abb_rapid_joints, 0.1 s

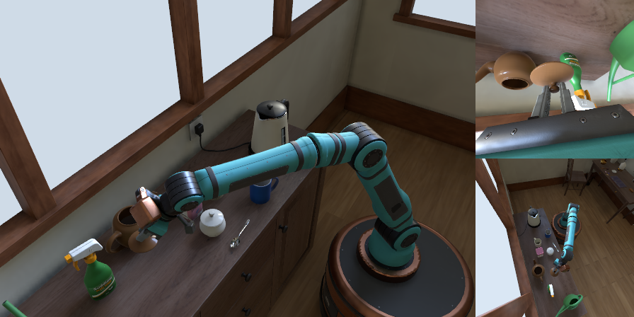R joints -58 25 66 -19 56 32, 625 784 200, 52 32 -79, -52 85 0, 19. Camera -30 1231 1125, 44 -61 -66, -82 -57 -1
MoveAbsJ [-57.9,24.5,66.1,-19.2,55.7,32.5], vmax, fine, tool0;
g_MoveTo 18.7;

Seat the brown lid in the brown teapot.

MoveAbsJ [-53.7,24.6,64.0,-13.9,55.6,23.1], vmax, fine, tool0;
g_MoveTo 0.2;
